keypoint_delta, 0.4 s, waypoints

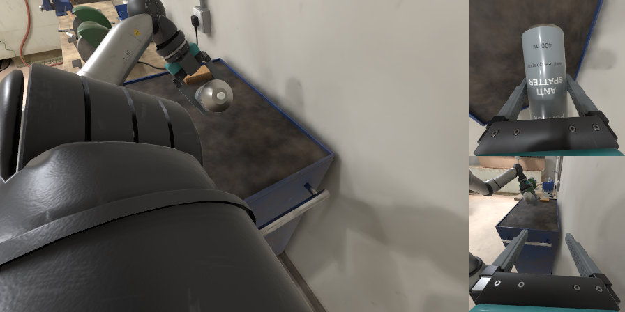R 362 194 79, -53 30 80, 84 4 54, 80. L -52 323 475, 51 86 -1, 72 -43 54, 71. Camera 441, 0 75 66, 100 0 0

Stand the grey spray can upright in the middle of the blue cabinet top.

R500500500 L474504524508482504560469489
